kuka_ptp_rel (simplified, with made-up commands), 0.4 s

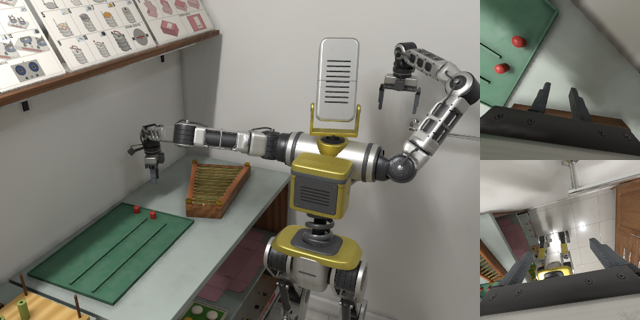R joints 154 29 -121 88 -38 99 -132, 376 -148 434, 0 0 -100, 0 -100 0, 110. L joints 71 123 -97 67 109 -74 -125, 34 733 106, 0 0 -100, 90 43 0, 37. Torso joints 391. Base. Camera -1292 -326 960, 81 40 -42, 44 -90 -1

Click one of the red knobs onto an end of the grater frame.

L: PTP_REL {A1 6.38, A2 6.01, A3 -6.73, A4 -7.17, A5 -0.06, A6 -0.40, A7 -21.56}
